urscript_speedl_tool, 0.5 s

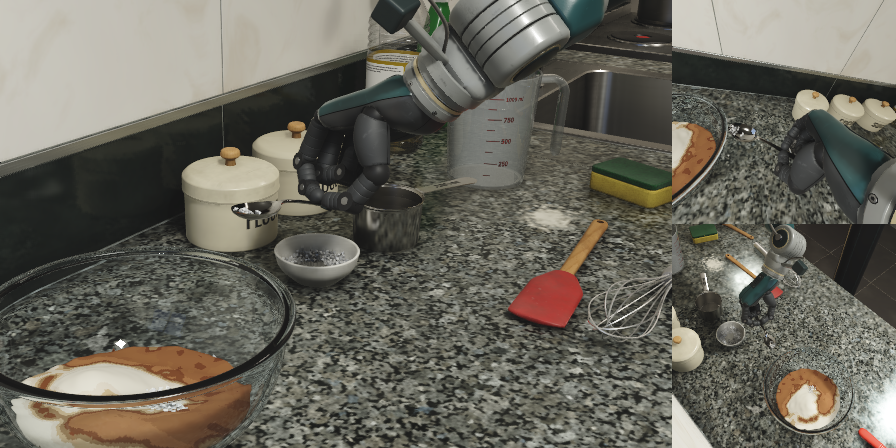R -7 284 714, -35 91 -24, -62 -3 78, 0, tips 18 37 106, 19 53 108, 6 45 63, -10 43 56, -22 41 51. Camera 391, 1 38 92, 100 -2 0

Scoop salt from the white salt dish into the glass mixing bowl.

speedl(in_tool([0.134, -0.038, 0.039, 0.24, -0.19, -0.60]), a=5)
rq_move(254)
set_thumb([0.000, 0.000, 0.000])
set_index([0.000, 0.000, 0.000])
set_middle([0.000, 0.000, 0.000])
set_ring([0.000, 0.000, 0.000])
set_little([0.000, 0.000, 0.000])
